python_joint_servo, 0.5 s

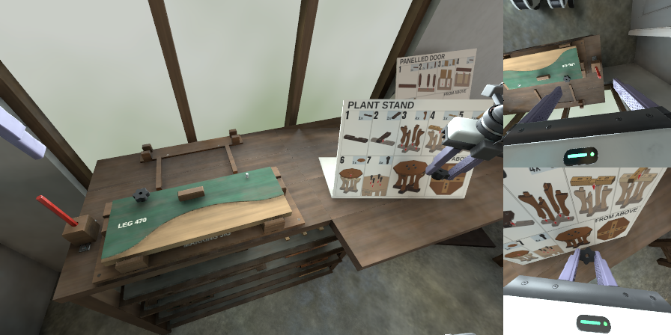R joints 39 81 -34 91 74 -86 -141, 448 -568 141, 19 -14 -97, -54 -84 2, 35. L joints -17 122 35 107 -63 84 -141, 430 351 337, 20 0 -98, -11 99 -3, 128. Torso joints 376. Base. Head -9 46. Camera 150 -12 547, 69 -10 -72, -15 -99 0
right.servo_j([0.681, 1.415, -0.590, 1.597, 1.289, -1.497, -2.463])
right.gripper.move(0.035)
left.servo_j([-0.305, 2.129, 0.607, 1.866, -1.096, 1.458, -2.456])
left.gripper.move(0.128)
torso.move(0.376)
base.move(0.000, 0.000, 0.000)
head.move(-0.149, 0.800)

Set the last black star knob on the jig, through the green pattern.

right.servo_j([0.797, 1.191, -0.618, 1.802, 1.208, -1.638, -2.447])
right.gripper.move(0.000)
left.servo_j([-0.304, 2.128, 0.607, 1.867, -1.096, 1.458, -2.456])
head.move(-0.147, 0.799)
